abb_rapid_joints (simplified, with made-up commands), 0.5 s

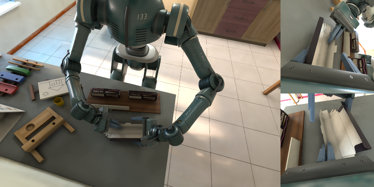R joints 45 12 -49 74 -100 76 -64, 478 54 16, -15 70 -70, 98 22 1, 4. L joints 54 44 -65 78 -62 70 -46, 487 133 45, -13 -78 -61, -86 -22 46, 94. Torso joints 367. Base. Camera 716 186 680, -57 -10 -82, -24 97 6
T_ROB_R: MoveAbsJ [44.8,11.9,-49.0,73.6,-100.4,76.0,-64.1], v10, fine, tool0;
T_ROB_R: g_MoveTo 4.1;
T_ROB_L: MoveAbsJ [54.3,43.6,-64.7,78.2,-62.5,69.8,-46.0], v10, fine, tool0;
T_ROB_L: g_MoveTo 94.1;
Set_torso [366.6];
Set_base [0.0,0.0,0.0];

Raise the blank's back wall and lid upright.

T_ROB_R: MoveAbsJ [44.1,12.3,-49.3,74.4,-100.7,75.7,-63.7], v20, fine, tool0;
T_ROB_R: g_MoveTo 14.1;
T_ROB_L: MoveAbsJ [47.3,54.7,-65.8,99.1,-77.6,49.8,-48.2], v200, fine, tool0;
Set_base [-0.1,0.0,0.0];
